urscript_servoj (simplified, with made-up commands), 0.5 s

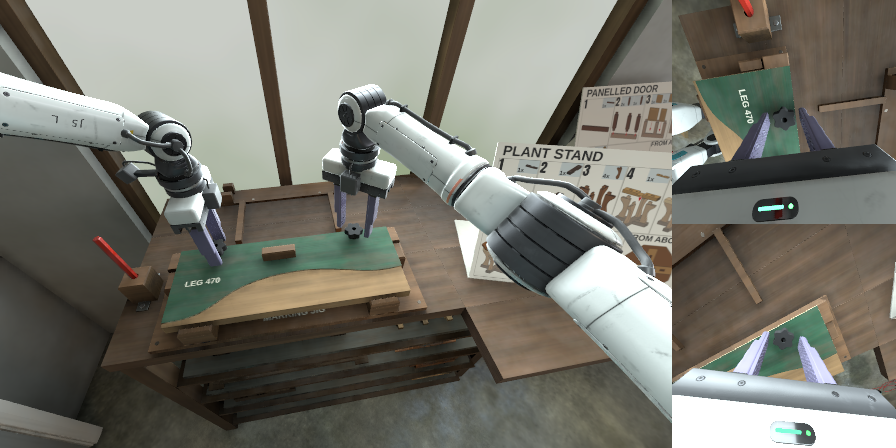R joints 76 -7 -63 41 59 -97 -115, 576 9 106, 0 0 -100, -37 -93 0, 55. L joints -60 143 33 91 -62 55 138, 498 299 87, 0 0 -100, 97 26 0, 55. Torso joints 377. Base. Head 6 46. Camera 150 8 547, 69 7 -72, 10 -100 0
right: servoj([1.3286, -0.1302, -1.1058, 0.7197, 1.0381, -1.7009, -2.0021])
right: rq_move(146)
left: servoj([-1.0525, 2.4903, 0.5700, 1.5964, -1.0893, 0.9525, 2.4097])
left: rq_move(145)
set_torso([0.377])
set_base([0.000, 0.000, 0.0000])
set_head([0.0999, 0.7998])

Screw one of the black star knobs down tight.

right: servoj([1.2940, -0.1257, -1.1158, 0.7296, 1.0188, -1.6687, -1.9748])
right: rq_move(226)
left: rq_move(224)
set_base([0.000, 0.000, 0.0001])
set_head([0.0974, 0.7998])
